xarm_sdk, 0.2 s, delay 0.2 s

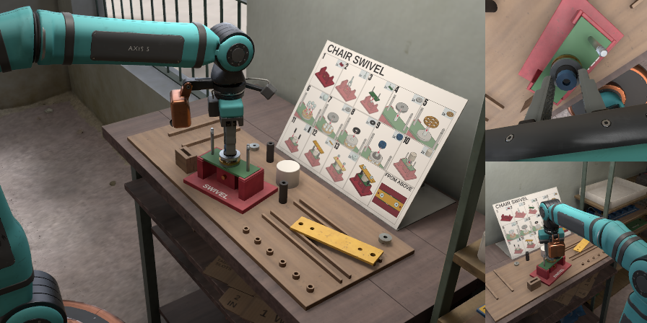R 519 -141 124, 0 0 -100, -57 -82 0, 33. Camera -212 -989 757, 57 63 -52, 74 -67 0
arm.set_servo_cartesian([518.6, -141.2, 124.0, -179.8, -0.1, -34.7])
arm.set_gripper_position(252)

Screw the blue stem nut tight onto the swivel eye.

arm.set_servo_cartesian([518.0, -141.3, 123.9, -179.7, 0.0, -38.2])
arm.set_gripper_position(152)
